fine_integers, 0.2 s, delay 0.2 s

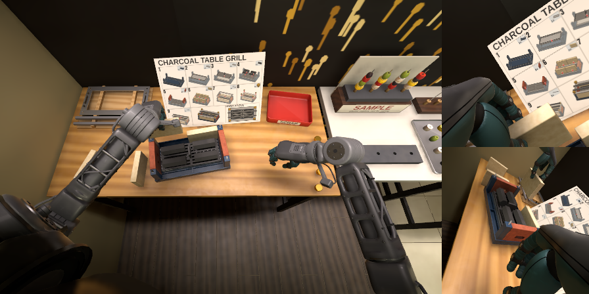R 515 3 163, 2 2 -100, -17 99 1, 20, tips 15 29 124, 24 65 125, 6 64 125, -10 40 66. L 387 416 203, 2 3 -100, -66 -75 -4, 17, tips 15 -29 124, 25 -60 126, 6 -62 125, -10 -42 56. Base. Head 35 66. Camera 208 34 824, 33 23 -91, 58 -81 0
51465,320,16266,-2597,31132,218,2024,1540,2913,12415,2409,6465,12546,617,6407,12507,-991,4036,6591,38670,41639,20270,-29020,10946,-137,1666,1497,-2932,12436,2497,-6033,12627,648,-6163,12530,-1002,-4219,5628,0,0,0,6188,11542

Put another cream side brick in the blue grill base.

51476,317,16292,-2596,31134,224,2005,1557,2890,12453,2413,6471,12545,548,6420,12505,-990,4044,6580,39252,41365,19084,-28872,11467,-260,173,1996,-5032,11736,2229,-4794,12207,606,-5292,12156,-1002,-4319,5528,4,-6,4,6185,11542
